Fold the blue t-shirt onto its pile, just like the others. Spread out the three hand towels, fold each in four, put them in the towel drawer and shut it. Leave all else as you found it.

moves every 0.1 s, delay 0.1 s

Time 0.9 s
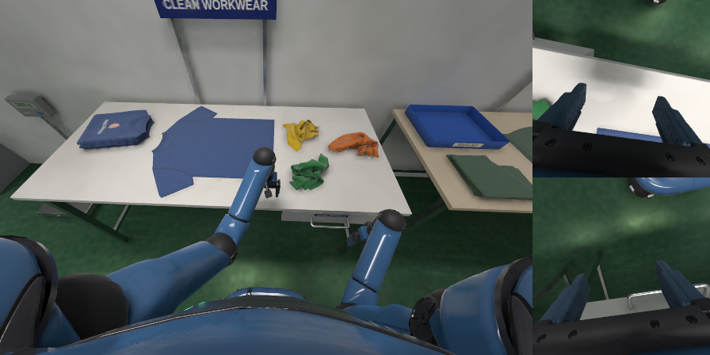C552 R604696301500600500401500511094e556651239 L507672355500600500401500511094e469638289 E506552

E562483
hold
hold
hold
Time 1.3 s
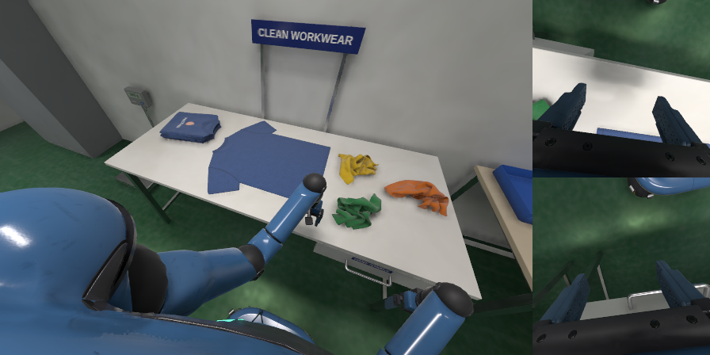C548 R619697269500600500407500538094e556652222 L540674347500600500407500538094e486640293 E522548

hold
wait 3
R500496500e500496500 L500496500e500496500
R500489500e500489500 L500489500e500489500
R500481500e500482500 L500481500e500482500
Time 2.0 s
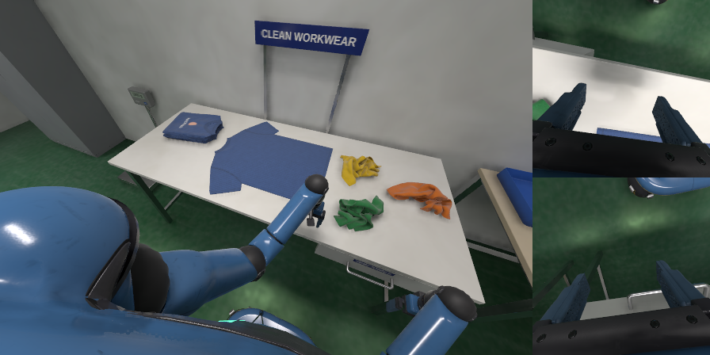C548 R619697268500600500408500538094e556652221 L541674346500600500408500538094e487640293 E522548

R500475500e500479500 L500475499e501479501
R500474500e501479500 L500474499e501478501
R499477499e500479500 L500477500e500479501
R499479499e500480500 L500479500e500480500
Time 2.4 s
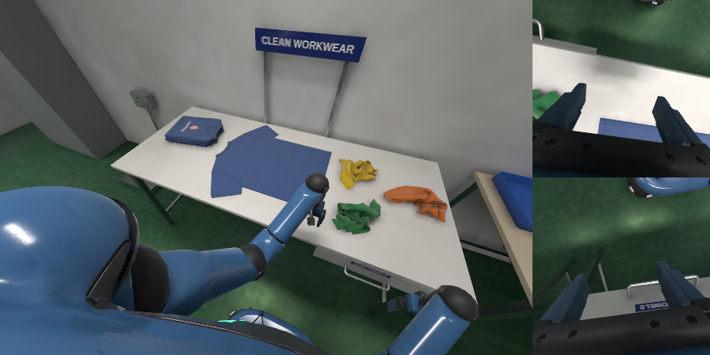C548 R620696268500600500408500538094e556652222 L541672346500600500408500538094e487639293 E522548

R500482500e500480500 L500482500e499481500
R500488500e499481499 L500488500e498482499
hold
R500500500
